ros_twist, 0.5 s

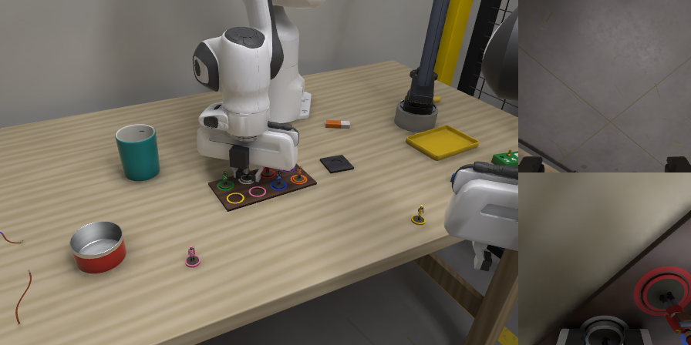R 396 -310 20, 0 0 -100, -3 100 0, 24. L 648 134 148, 0 0 -100, 0 100 0, 80. Camera 1080 -36 508, -79 -28 -55, -34 94 0

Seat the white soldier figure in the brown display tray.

right_twist: {linear: {x: 0.000, y: 0.000, z: -0.001}, angular: {x: 0.00, y: 0.00, z: 0.00}}
right_gripper: {position: 0.038}
left_twist: {linear: {x: 0.000, y: 0.000, z: 0.000}, angular: {x: 0.00, y: 0.00, z: 0.00}}
left_gripper: {position: 0.080}
